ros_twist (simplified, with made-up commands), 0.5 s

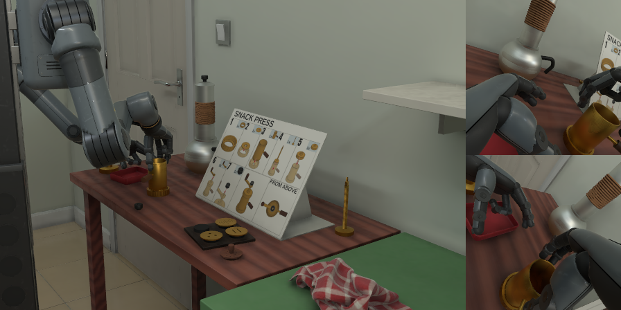R 320 93 101, 1 -1 -100, 60 80 0, 69, tips 17 4 123, 27 89 125, 6 89 124, -13 40 66. L 281 209 73, 30 -83 -47, -94 -34 0, 90, tips 17 7 124, 28 -99 125, 6 -100 125, -13 -40 66. Base. Camera -4 -1684 616, 29 92 -27, 95 -30 0

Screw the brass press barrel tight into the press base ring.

right_twist: {linear: {x: -0.002, y: 0.000, z: 0.000}, angular: {x: 0.00, y: 0.00, z: 1.95}}
right_gripper: {position: 0.069}
right_thumb: {thumb_x: 0.000, thumb_y: 0.000, thumb_z: 0.000}
right_index: {index_x: 0.000, index_y: 0.000, index_z: 0.000}
right_middle: {middle_x: 0.000, middle_y: 0.000, middle_z: 0.000}
right_ring: {ring_x: 0.000, ring_y: 0.000, ring_z: 0.000}
left_twist: {linear: {x: 0.000, y: 0.000, z: 0.000}, angular: {x: 0.00, y: 0.00, z: 0.00}}
left_gripper: {position: 0.090}
left_thumb: {thumb_x: 0.000, thumb_y: 0.000, thumb_z: 0.000}
left_index: {index_x: 0.000, index_y: 0.000, index_z: 0.000}
left_middle: {middle_x: 0.000, middle_y: 0.000, middle_z: 0.000}
left_ring: {ring_x: 0.000, ring_y: 0.000, ring_z: 0.000}
cmd_vel: {linear: {x: 0.000, y: 0.000}, angular: {z: 0.000}}
